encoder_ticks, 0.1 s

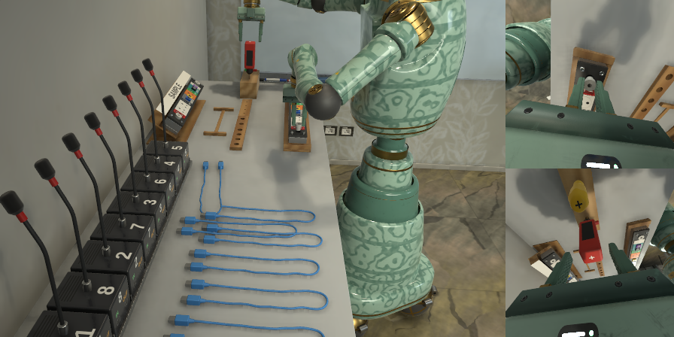R joints 77 57 -56 69 136 -123 -37, 532 -414 1035, 1 34 -94, -100 0 -1, 68. L joints 58 33 -77 125 102 -125 39, 331 105 887, 0 0 -100, 100 0 0, 20. Torso joints 346. Base. Camera 382 1554 1474, 6 -88 -47, -100 -7 1
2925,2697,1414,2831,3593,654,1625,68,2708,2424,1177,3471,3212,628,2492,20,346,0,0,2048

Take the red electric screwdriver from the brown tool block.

2874,2695,1426,2852,3547,715,1598,68,2697,2426,1178,3467,3197,634,2482,0,346,0,0,2048
